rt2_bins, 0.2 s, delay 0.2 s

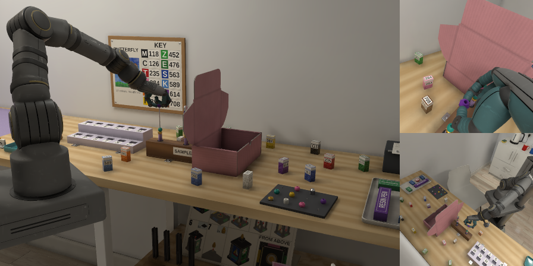R 519 252 171, 31 29 -91, 69 -73 0, 4, tips 14 26 90, 15 49 92, 6 37 53. Base. Camera -170 -1005 498, 54 80 -28, 83 -56 -1

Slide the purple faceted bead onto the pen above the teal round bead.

0 128 128 128 128 128 128 255 128 128 128 128 128 128 128 128 128 128 128 128
